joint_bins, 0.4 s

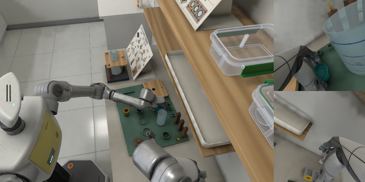R joints 93 58 -48 87 -106 96 -135, 657 -170 529, 0 0 -100, 100 0 0, 104, tips 9 -10 133, 25 112 135, 7 113 135, -11 113 131. L joints 23 39 -23 89 18 -69 48, 690 418 29, 0 0 -100, -94 -34 0, 54, tips 13 -15 134, 26 -84 135, 7 -86 135, -11 -43 71. Torso joints 796. Base. Camera 510 -342 1200, 1 62 -78, 100 -1 0

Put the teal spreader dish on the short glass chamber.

128 128 128 129 128 128 128 255 128 128 128 128 128 128 128 128 128 128 128 128 130 133 127 135 133 122 130 92 128 123 128 127 132 128 128 132 127 128 128 125 129 128 128 128
